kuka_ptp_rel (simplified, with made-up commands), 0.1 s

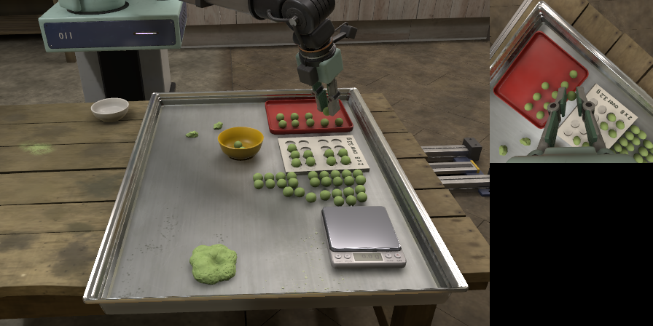R joints -45 88 113 112 21 -87 -88, 480 544 67, -24 27 -93, 75 67 0, 17. Torso joints 253. Camera 1375 341 494, -85 3 -53, 4 100 -2

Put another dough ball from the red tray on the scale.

PTP_REL {A1 1.28, A2 0.03, A3 8.2, A4 8.2, A5 0.10, A6 -0.21, A7 -0.28}
GRIP(15.2)
